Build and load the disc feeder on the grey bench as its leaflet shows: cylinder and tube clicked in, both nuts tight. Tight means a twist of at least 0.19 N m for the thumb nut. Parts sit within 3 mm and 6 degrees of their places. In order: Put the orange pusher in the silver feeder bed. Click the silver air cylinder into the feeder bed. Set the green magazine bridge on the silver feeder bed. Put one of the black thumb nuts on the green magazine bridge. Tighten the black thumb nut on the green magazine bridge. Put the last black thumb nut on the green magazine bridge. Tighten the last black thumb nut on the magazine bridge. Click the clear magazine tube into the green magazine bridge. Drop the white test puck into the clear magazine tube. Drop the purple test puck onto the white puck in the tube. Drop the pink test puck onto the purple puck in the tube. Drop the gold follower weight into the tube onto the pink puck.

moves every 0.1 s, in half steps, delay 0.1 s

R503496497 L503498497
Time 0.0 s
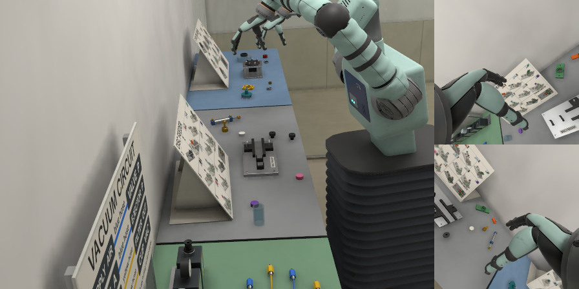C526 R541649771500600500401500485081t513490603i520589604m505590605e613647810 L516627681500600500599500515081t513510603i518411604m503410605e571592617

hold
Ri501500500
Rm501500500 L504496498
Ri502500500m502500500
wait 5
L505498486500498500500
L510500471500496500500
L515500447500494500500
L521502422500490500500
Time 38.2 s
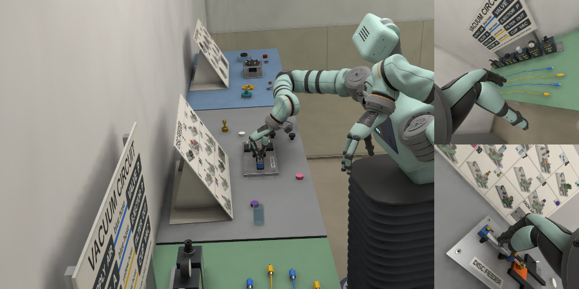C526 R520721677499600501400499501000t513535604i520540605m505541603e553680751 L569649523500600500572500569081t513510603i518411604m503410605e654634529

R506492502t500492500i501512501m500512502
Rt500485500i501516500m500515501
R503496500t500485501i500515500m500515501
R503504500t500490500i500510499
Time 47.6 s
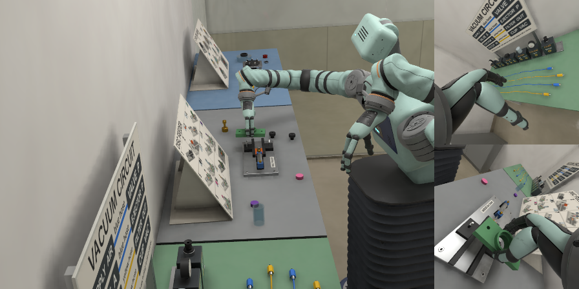C526 R517714711499600501492501400039t513511605i520563605m506563605e576687771 L569649523500600500572500569081t513510603i518411604m503410605e655634529

R517510496500494497500
hold
hold
hold
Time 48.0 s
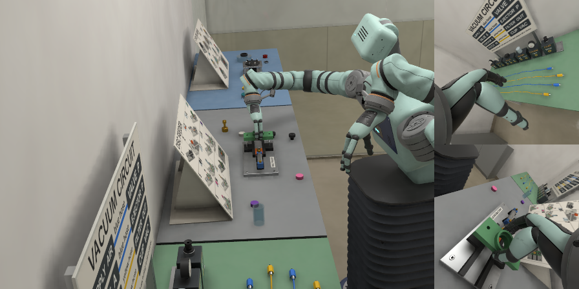C526 R521716709500600501499501400039t513511605i520563605m506563605e577688772 L569649523500600500572500569081t513510603i518411604m503410605e655634529

R501498499
R500502497
R500502497
R501500499
R501502499
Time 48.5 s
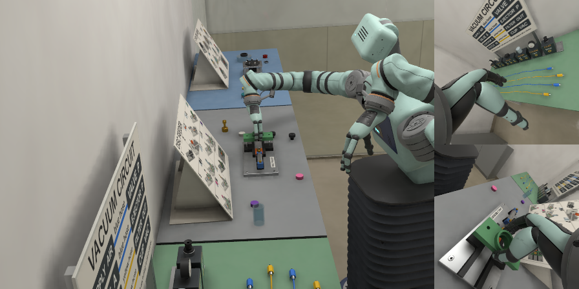C526 R521717709500600501499501400039t513511605i520563605m506563605e577689771 L569649523500600500572500569081t513510603i518411604m503410605e655634529

R503506500
R503508500
R503508500
R501506501
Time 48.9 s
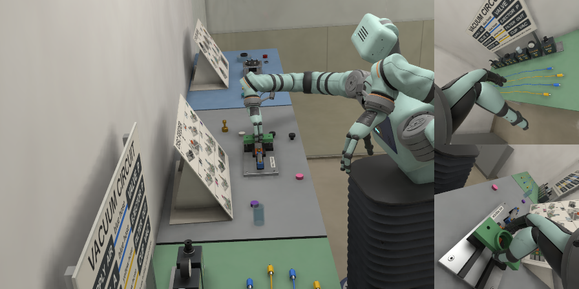C526 R521719709500600501499501400039t513511605i520563605m506563605e577691771 L569649523500600500572500569081t513510603i518411604m503410605e655634529

R501506501
R503508500
R503508500
R503508500
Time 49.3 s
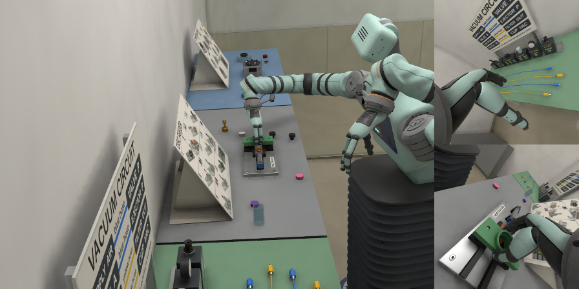C526 R521721709500600501499501400039t513511605i520563605m506563605e578692771 L569649523500600500572500569081t513510603i518411604m503410605e655634529

R501508501
R501508501
R503508500
R503504500
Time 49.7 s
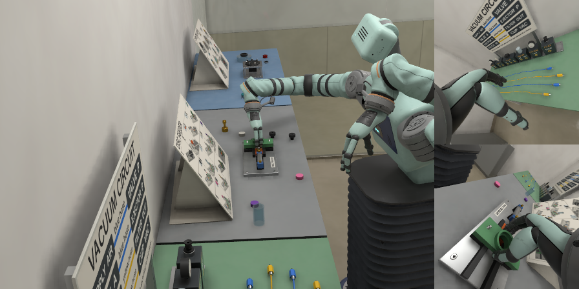C526 R521724709501600500499500400039t513511605i520563605m506563605e578693771 L569649523500600500572500569081t513510603i518411604m503410605e655634529

hold
hold
R500500500
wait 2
Rt502513498i500493499m499493498
R501498501t500505500i500498500m500498500
Rt500499500i500501500m500501500
Rt500499500i500501500m500501500
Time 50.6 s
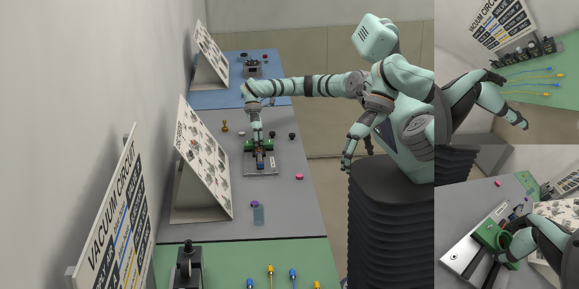C526 R521724709500600501499501400042t513509605i521564605m506564605e578693771 L569649523500600500572500569081t513510603i518411604m503410605e655634529

Rt500499500i500502500m500502500
Rt500498500i500502500m500502500
Rt500495500i500507500m500507500
R503496500t500496500
Rt500499500
Rt500501500m500504500 L503496500
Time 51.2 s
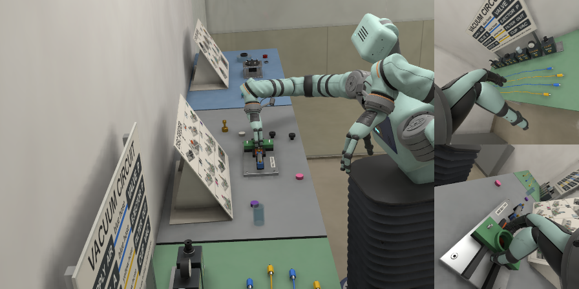C526 R521724709500600501499501400052t513505605i521570605m505569605e578693771 L569649523500600500572500569081t513510603i518411604m503410605e655634529

R503486500499500501500m500504500e500480503 L506486500e508476512
R503468500t500501500e503456503 L507470501e518444524
R504452501500500503500t500501500m500501500e504442498 L510454501500500503500e518426524
R504444501e504438496 L509446502e515422522
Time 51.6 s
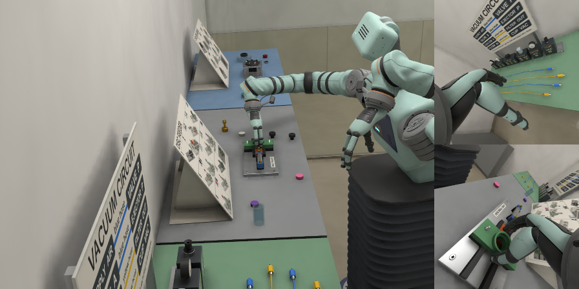C526 R521721709500600500499500400053t513506605i521571605m505572605e579688771 L569646523500600500572500569081t513510603i518411604m503410605e657628532

R504446501m500499500e501444493 L506448500e507426517
R500454500e501452493 L500454500e502434510
R499458499e501456490 L499458499e502440507
R500458500e502456491 L499460499e502442507
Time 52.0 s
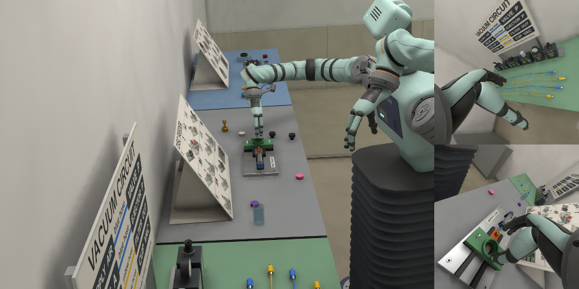C526 R521708709499600500499500400052t513507605i521571605m505572605e580673770 L570633523499600500572500569081t513510603i518411604m503410605e660608537

R503460500e502458491 L500460500e502444507
R503462500500500500500e502460491 L501460501e499444507
R501466501e501462490 L500464500500500500500e499444507
R500478500501500499500e501470490 L499478499e498450506
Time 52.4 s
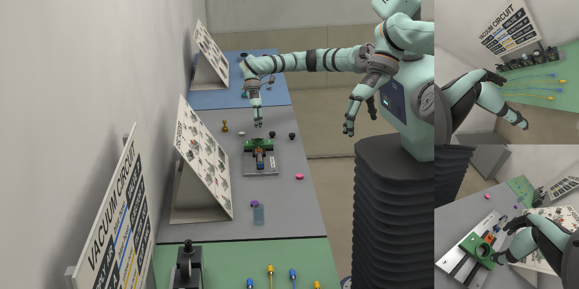C526 R521700709499600500499500400052t513507605i521571605m505572605e581663769 L570625523499600500572500569081t513510603i518411604m503410605e660595539

R500492500e498486493 L499492499e498470506
Re499498499 L500500500500500500500
hold
hold
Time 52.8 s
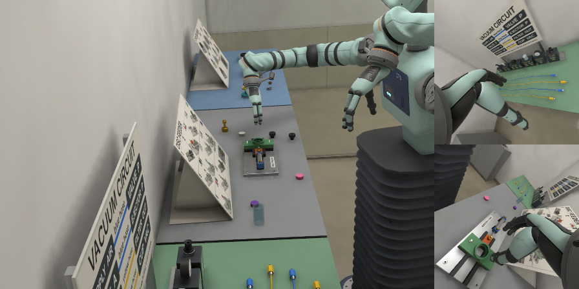C526 R521699709500600501499501400052t513507605i521571605m505572605e581662768 L569624523500600500572500569081t513510603i518411604m503410605e660592540

hold
R506488505500502500500t500503500i499496500m500497500
R511484512500506500500t500505500i499495500m500495500
R519496530499516501500i500495500m500495500 L503496500
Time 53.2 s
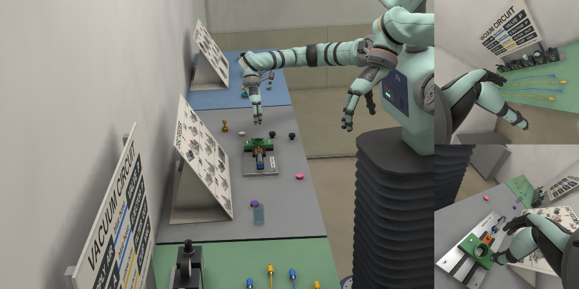C526 R521698710500600501498501400049t513508605i520569605m505570605e582660769 L569624523500600500572500569081t513510603i518411604m503410605e660592540

R527516551499524501500t500505500i500496500m500495500
R537538567500532500500t500501500i500499500m500499500
R540552576500536500500t500506500i500497500m500497500
R541560577500538500500t500501500i500499500m500499500
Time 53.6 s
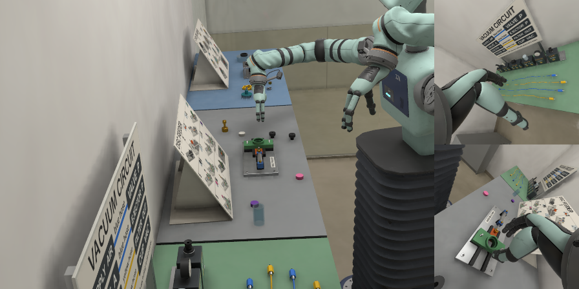C526 R527704721500600500477500403041t513512605i520565605m505566605e597658778 L569624523500600500572500569081t513510603i518411604m503410605e660592540

R540564573500536500500t500507499i500496499m500496499
R535558560500530500500t500499500i500501500m500500501
R527550545500524500500t500499500i500501500m500501500
R516536527500514500500
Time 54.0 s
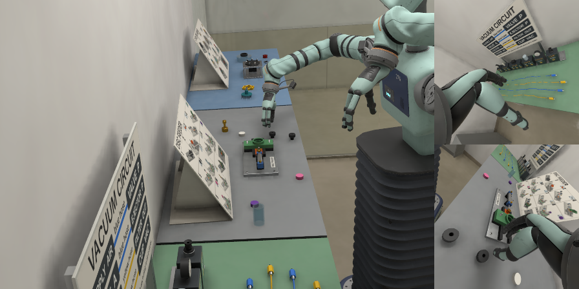C526 R534716735500600499455499411034t513517604i520563605m505563605e609657782 L569624523500600500572500569081t513510603i518411604m503410605e660592540

R509522514500506500500
R504510504
hold
R503496500
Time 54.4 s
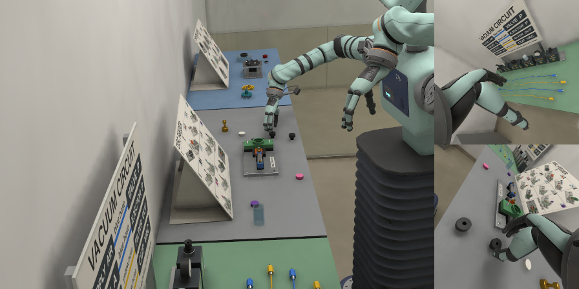C526 R536723739500600499449499414037t513515604i520564605m505565605e612659783 L569624523500600500572500569081t513510603i518411604m503410605e660592540

hold
R503498500
R501506499
R500516497501500499500t500503500i500498500m500498500
R500520497t500505500i500496500m500496500
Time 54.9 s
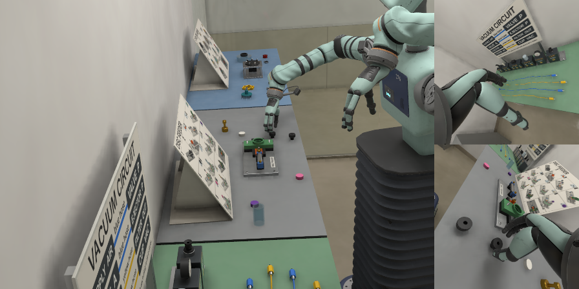C526 R537723739500600499449499414037t513515604i520564605m505565605e612659783 L569624523500600500572500569081t513510603i518411604m503410605e660592540

R500518500i500496500m500496500
R501512501501502501500t500504500i500496500m500496500
R503504500t500504500i500496500m500496500
Rt500504500i500496500m500496500
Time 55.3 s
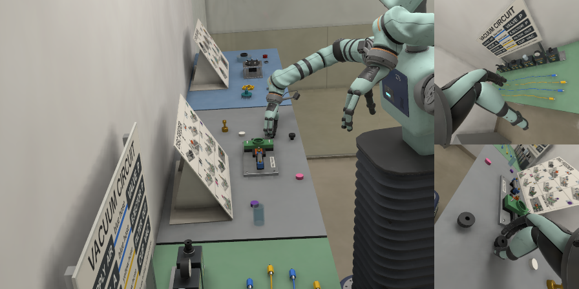C526 R536728739500600500449500414029t513519604i520560605m505561605e612663782 L569624523500600500572500569081t513510603i518411604m503410605e660592540

Rt500504500i500496500m500496500
Rt500504500i500496500m500496500
Rt500502500i500496500m500495500
Ri499500500m500499500
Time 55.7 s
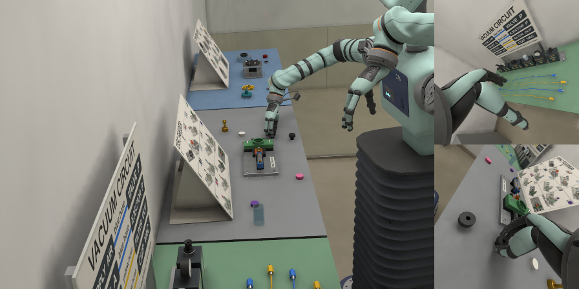C526 R536728739500600500449500414020t513523605i520555605m505556605e612663782 L569624523500600500572500569081t513510603i518411604m503410605e660592540

Rt500506498i499499499m500499499
R501496499t500511497i499497499m500497498
R501486499t501511497i500495499m500496498
R500472497m500495498
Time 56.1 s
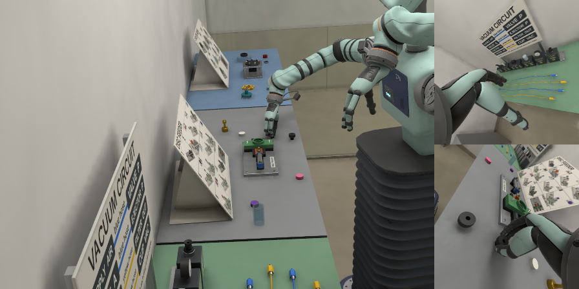C526 R536728739500600500449500414019t513524604i520556605m505556605e612662782 L569624523500600500572500569081t513510603i518411604m503410605e660592540

R492452488
R480436477
R459436453
R441448431
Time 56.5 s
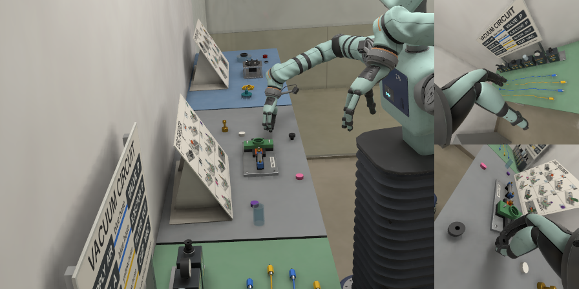C526 R534719736500600501449501414018t513524604i520555605m506556605e609657783 L569623523500600500572500569081t513510603i518411604m503410605e660592540

R430466419
R427482416
R436494424499498501500
R449500436
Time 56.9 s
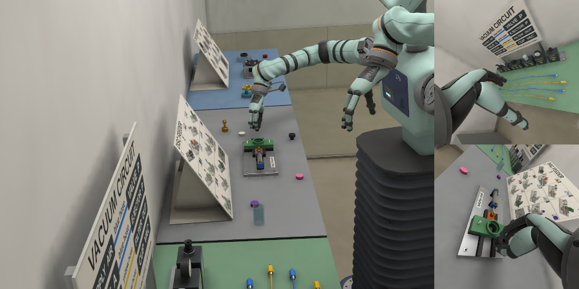C526 R517712717501600501449501414018t513524604i520555605m506556605e588664772 L569624523500600500572500569081t513510603i518411604m503410605e660592540

R469506459
R486510480
R495508493
hold
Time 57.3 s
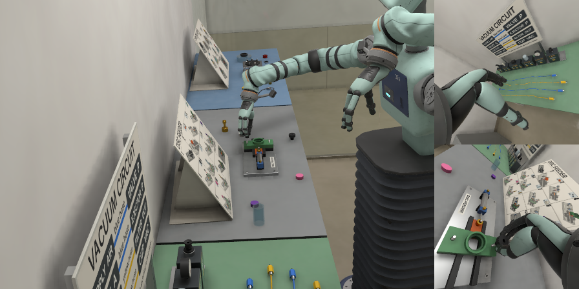C526 R511713709500600500449500414018t513524604i520555605m506556605e583668767 L569624523500600500572500569081t513510603i518411604m503410605e660592540

hold
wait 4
R501498501
hold
hold
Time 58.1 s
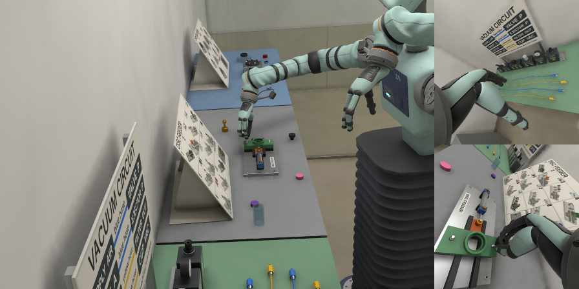C526 R511714710500600500449500414018t513524604i520555605m506556605e583668767 L569624523500600500572500569081t513510603i518411604m503410605e660592540

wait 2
R501498501499500499500
R501500501497500497500
R501500501497500497500
hold
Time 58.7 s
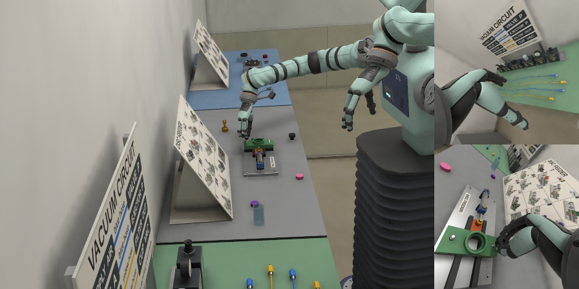C526 R511714710502600499449500414018t513524604i520555605m506556605e583668767 L569624523500600500572500569081t513510603i518411604m503410605e660592540

R503498503499500499500
R503500503
R503500500499500499500
R503500500
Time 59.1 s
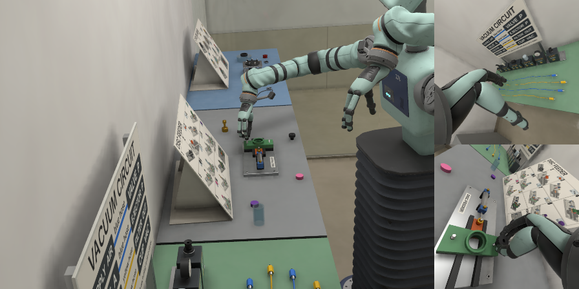C526 R511715710502600498449499414018t513524604i520555605m506556605e583669767 L569624523500600500572500569081t513510603i518411604m503410605e660592540

R503504500
R501506499
R500506500
R501506501
